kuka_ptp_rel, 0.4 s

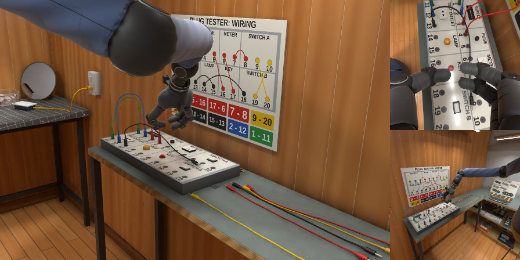R joints 59 34 -74 90 -59 -5 135, 795 1 159, 6 56 -83, 100 -3 4, 13, tips 0 -19 159, 15 17 160, -15 17 160. Torso joints 929. Base. Camera 244 -1148 546, 47 83 -30, 87 -49 1

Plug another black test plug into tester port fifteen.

PTP_REL {A1 9.69, A2 -7.67, A3 -9.71, A4 -6.41, A5 -13.06, A6 -7.52, A7 5.16}
GRIP(13.9)
